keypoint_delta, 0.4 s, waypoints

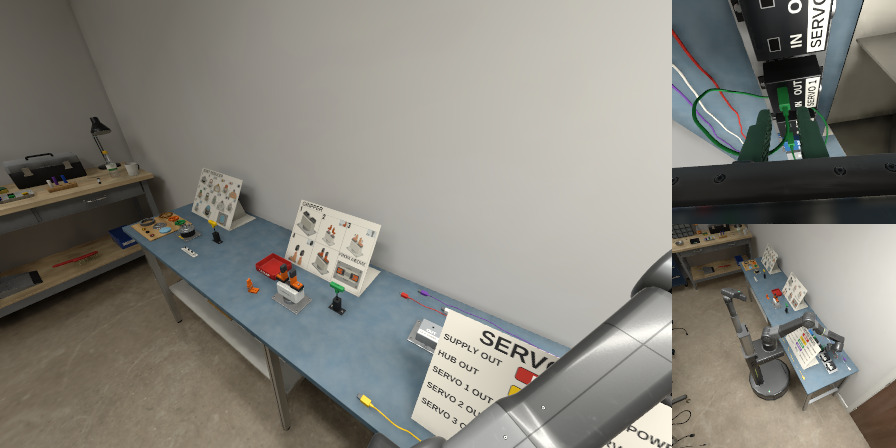R 629 651 333, -49 82 29, -60 -8 -79, 25. Base. Camera 755, 0 50 87, 100 0 0

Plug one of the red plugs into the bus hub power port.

R510473542576542413563531415 B500500500
